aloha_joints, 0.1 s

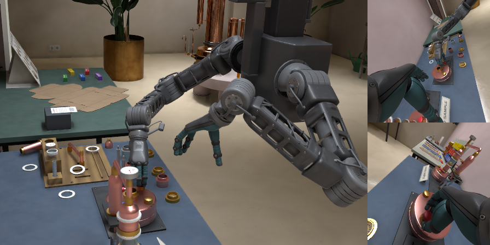R joints 46 35 -66 102 65 -58 -19, 467 -17 106, 1 -1 -100, 26 96 0, 30, tips 15 24 125, 24 69 126, 6 69 125, -10 41 66. L joints 4 58 16 131 89 -91 -18, 390 299 332, 0 -1 -100, -58 82 0, 96, tips 15 12 123, 21 -106 124, 4 -106 125, -13 -107 122. Torso joints 346. Base. Camera 839 1360 851, -33 -88 -35, -94 33 5
[0.078, 1.004, 0.284, 2.287, 1.550, -1.582, -0.306, 1.00, 0.015, 0.012, 0.123, 0.021, -0.106, 0.124, 0.004, -0.106, 0.125, -0.013, -0.107, 0.122, 0.796, 0.604, -1.155, 1.785, 1.141, -1.004, -0.328, 0.31, 0.015, 0.024, 0.125, 0.024, 0.069, 0.126, 0.006, 0.069, 0.125, -0.010, 0.041, 0.066, 0.346, 0.000, 0.000, 0.000]

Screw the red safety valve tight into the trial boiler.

[0.077, 1.003, 0.285, 2.287, 1.551, -1.583, -0.306, 1.00, 0.015, 0.012, 0.123, 0.021, -0.106, 0.124, 0.004, -0.106, 0.125, -0.013, -0.107, 0.122, 0.864, 0.546, -1.170, 1.638, 1.428, -1.112, -0.796, 0.30, 0.015, 0.025, 0.124, 0.024, 0.069, 0.125, 0.006, 0.068, 0.125, -0.010, 0.040, 0.065, 0.346, 0.000, 0.000, 0.000]
